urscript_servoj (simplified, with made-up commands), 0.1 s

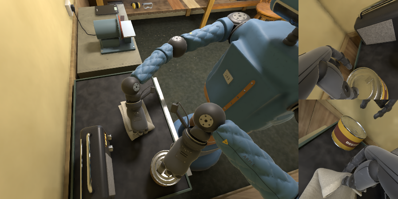R joints 86 -3 -82 38 111 -66 -57, 595 76 48, 0 3 -100, -1 100 3, 0, tips 15 38 124, 24 56 125, 6 45 64, -14 43 57. L joints 100 43 -85 108 60 -105 98, 541 249 163, 0 -1 -100, -76 -64 0, 28, tips 17 -16 123, 26 -77 125, 6 -44 75, -13 -41 67. Torso joints 405. Camera 644 303 670, -17 -51 -84, -97 25 4
right: servoj([1.5047, -0.0546, -1.4349, 0.6546, 1.9304, -1.1444, -1.0035])
right: rq_move(255)
right: set_thumb([0.015, 0.038, 0.124])
right: set_index([0.024, 0.056, 0.125])
right: set_middle([0.006, 0.045, 0.064])
right: set_ring([-0.014, 0.043, 0.057])
left: servoj([1.7388, 0.7554, -1.4847, 1.8865, 1.0504, -1.8307, 1.7162])
left: rq_move(180)
left: set_thumb([0.017, -0.016, 0.123])
left: set_index([0.026, -0.077, 0.125])
left: set_middle([0.006, -0.044, 0.075])
left: set_ring([-0.013, -0.041, 0.067])
set_torso([0.405])

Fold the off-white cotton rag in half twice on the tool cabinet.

right: servoj([1.5098, -0.0546, -1.4314, 0.6535, 1.9306, -1.1510, -1.0024])
right: set_thumb([0.018, 0.054, 0.119])
right: set_index([0.023, 0.041, 0.119])
right: set_ring([-0.013, 0.043, 0.056])
